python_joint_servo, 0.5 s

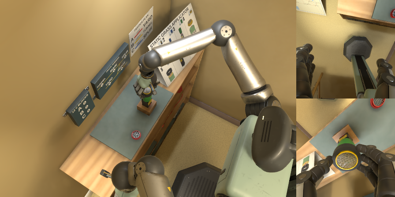R joints 127 27 -124 91 -74 31 96, 579 -203 200, 2 -2 -100, 61 79 0, 53, tips 0 -34 145, 23 29 146, 0 37 147, -23 29 146. L joints -13 142 43 118 -77 52 -119, 409 262 346, 0 0 -100, 0 -100 0, 126, tips 0 76 145, 23 -74 147, 0 -74 147, -23 -74 147. Torso joints 673. Base. Camera 300 349 1234, 21 -43 -88, -90 -44 0
right.servo_j([2.224, 0.477, -2.173, 1.595, -1.293, 0.533, 1.678])
right.gripper.move(0.053)
right.move_thumb(0.000, -0.034, 0.145)
right.move_index(0.023, 0.029, 0.146)
right.move_middle(0.000, 0.037, 0.147)
right.move_ring(-0.023, 0.029, 0.146)
left.servo_j([-0.225, 2.473, 0.747, 2.054, -1.344, 0.913, -2.085])
left.gripper.move(0.126)
left.move_thumb(0.000, 0.076, 0.145)
left.move_index(0.023, -0.074, 0.147)
left.move_middle(0.000, -0.074, 0.147)
left.move_ring(-0.023, -0.074, 0.147)
torso.move(0.673)
base.move(0.000, 0.000, 0.000)

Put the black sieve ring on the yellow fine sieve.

right.servo_j([2.206, 0.455, -2.152, 1.570, -1.336, 0.537, 2.726])
right.gripper.move(0.038)
right.move_thumb(0.000, -0.015, 0.140)
right.move_index(0.023, 0.022, 0.144)
right.move_middle(0.000, 0.020, 0.144)
right.move_ring(-0.023, 0.022, 0.144)
left.servo_j([-0.224, 2.475, 0.746, 2.051, -1.345, 0.915, -2.088])
torso.move(0.672)
